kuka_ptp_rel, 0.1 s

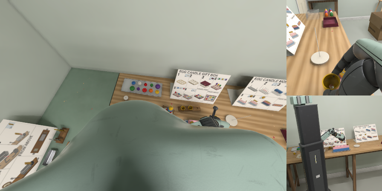R joints 88 2 112 -7 -65 59, 118 -575 965, 43 -41 -80, -70 -72 0, 19, tips 20 30 148, 20 82 150, 8 54 76, -14 51 67. Torso joints 725. Base. Camera 90 -15 1684, 43 -10 -90, -23 -97 0

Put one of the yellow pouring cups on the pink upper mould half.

PTP_REL {A1 -1.14, A2 0.07, A3 -0.06, A4 -4.27, A5 -1.17, A6 4.96}
GRIP(4.1)
